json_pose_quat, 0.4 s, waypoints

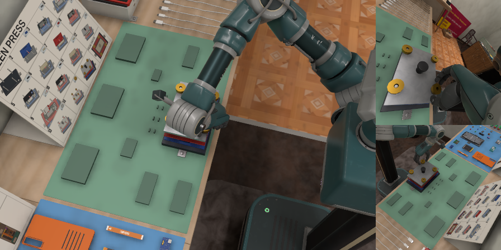R 424 -42 89, 0 0 -100, -42 -91 0, 37, tips 15 21 124, 23 73 125, 6 73 125, -10 41 66, -21 40 59. Base. Camera 351 498 1051, 11 -48 -87, -97 -26 2
{"arm": {"position": [0.424, -0.042, 0.089], "rotation": [0.000, 0.977, -0.214, -0.002], "gripper": 0.037, "thumb": [0.015, 0.021, 0.124], "index": [0.023, 0.073, 0.125], "middle": [0.006, 0.073, 0.125], "ring": [-0.010, 0.041, 0.066], "little": [-0.021, 0.040, 0.059]}, "base": [0.000, 0.000, 0.000]}

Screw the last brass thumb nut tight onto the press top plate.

{"arm": {"rotation": [0.001, 0.973, 0.232, -0.003], "index": [0.023, 0.074, 0.125], "little": [-0.022, 0.040, 0.059]}, "base": [0.000, 0.001, 0.000]}
